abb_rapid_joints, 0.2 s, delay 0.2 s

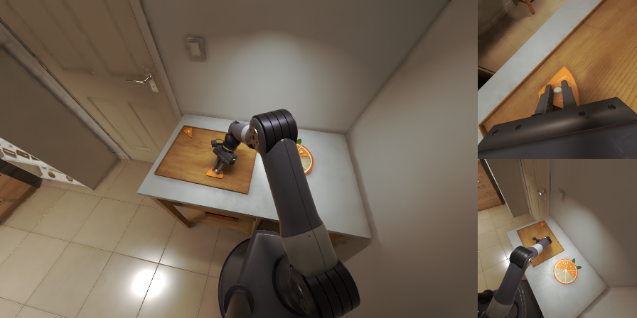R joints -42 64 62 38 76 49, 346 440 30, -60 26 -75, 40 92 0, 19. Torso joints 484. Base. Camera 8 183 699, 54 22 -81, 38 -92 0
MoveAbsJ [-42.2,64.4,62.3,37.9,76.5,48.7], vmax, fine, tool0;
g_MoveTo 18.9;
Set_torso [484.1];
Set_base [0.0,0.0,0.0];

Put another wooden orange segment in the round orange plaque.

MoveAbsJ [-41.6,56.0,66.8,30.2,75.7,41.2], vmax, fine, tool0;
g_MoveTo 0.2;
